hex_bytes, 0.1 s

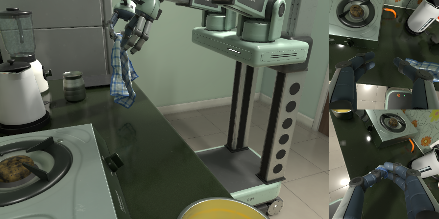R -160 159 969, -20 71 -67, -98 -21 6, 0, tips 0 -2 142, 12 7 145, -12 8 145. L -105 151 791, -50 85 -19, -41 -4 91, 41, tips 0 30 145, 12 -28 146, -12 -28 146. Camera 462, 0 41 91, 100 0 0

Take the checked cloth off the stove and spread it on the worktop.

7EC8137E4828785789FFF8008008008008008008008008007B37EB8337768918AAAE8800800800800800800800800800
